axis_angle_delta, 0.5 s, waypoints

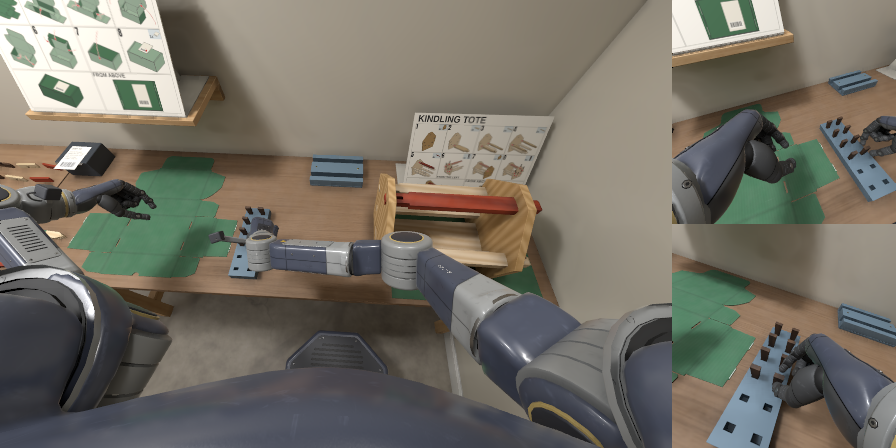R 415 280 928, 0 42 -91, 100 1 0, 8, tips 15 30 124, 15 63 126, 6 44 74, -10 40 66, -22 39 60. L 415 515 1071, 0 -50 -87, -100 0 0, 9, tips 15 -30 125, 15 -63 126, 6 -44 75, -10 -40 66, -22 -39 60. Base. Head 4 60. Camera 100 8 1604, 50 3 -87, 6 -100 0

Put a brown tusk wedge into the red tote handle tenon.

right position: 0.0 0.2 -0.5; rotation: -0.66 0.46 0.59 0.1; gripper: 0.4; thumb: 0.0 0.4 0.0; index: 0.0 -0.5 0.0; middle: 0.0 0.0 0.0; ring: 0.0 0.0 0.0; little: 0.0 0.0 0.0
left position: 0.0 0.0 0.0; thumb: 0.0 0.0 0.0; index: 0.0 0.0 0.0; middle: 0.0 0.0 0.0; ring: 0.0 0.0 0.0; little: 0.0 0.0 0.0
base: 0.0 0.0 0.0
head: -0.2 -0.1
